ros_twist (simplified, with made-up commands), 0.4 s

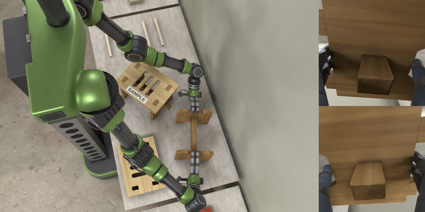R 419 -374 101, 30 96 1, -1 0 100, 126, tips 0 -76 145, 12 71 146, -12 71 146. L 484 -167 101, -30 -95 1, -1 -1 -100, 126, tips 0 76 145, 12 -71 146, -12 -71 146. Base. Camera 170 -599 1535, 10 34 -93, 97 -26 1

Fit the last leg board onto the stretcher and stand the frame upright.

right_twist: {linear: {x: 0.000, y: 0.000, z: -0.001}, angular: {x: 0.00, y: 0.00, z: 0.00}}
right_gripper: {position: 0.126}
right_thumb: {thumb_x: 0.000, thumb_y: -0.011, thumb_z: -0.009}
right_index: {index_x: 0.000, index_y: 0.019, index_z: -0.006}
right_middle: {middle_x: 0.000, middle_y: 0.019, middle_z: -0.006}
left_twist: {linear: {x: 0.000, y: 0.000, z: 0.000}, angular: {x: 0.00, y: 0.00, z: 0.00}}
left_gripper: {position: 0.126}
left_thumb: {thumb_x: 0.000, thumb_y: 0.009, thumb_z: -0.005}
left_index: {index_x: 0.000, index_y: -0.018, index_z: -0.006}
left_middle: {middle_x: 0.000, middle_y: -0.018, middle_z: -0.006}
cmd_vel: {linear: {x: 0.000, y: 0.000}, angular: {z: 0.000}}
